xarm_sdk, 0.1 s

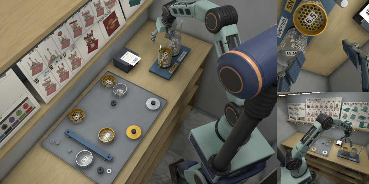R 705 19 190, 31 -3 -95, 10 99 0, 91. Base. Camera -323 571 1252, 55 -22 -81, -37 -93 0
arm.set_servo_cartesian([705.1, 18.5, 189.7, 179.9, 18.3, 174.2])
arm.set_gripper_position(559)
base.move(0.0, 0.0, 0.0)

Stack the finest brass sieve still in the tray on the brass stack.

arm.set_servo_cartesian([697.0, 70.8, 182.2, 180.1, 20.6, 175.2])
arm.set_gripper_position(563)
base.move(-0.1, -0.1, 0.0)
